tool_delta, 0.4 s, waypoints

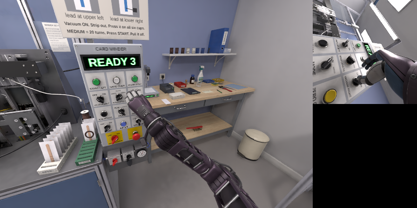R -94 180 411, -34 0 94, -58 -79 -21, 27, tips 13 19 105, 17 58 105, 3 59 105, -11 59 102, -23 61 92. Base. Head -20 26. Camera 496, 0 44 90, 100 0 0

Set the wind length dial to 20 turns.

R540531499500500506501i500500500m500501501r500500500l500500500 B500500500
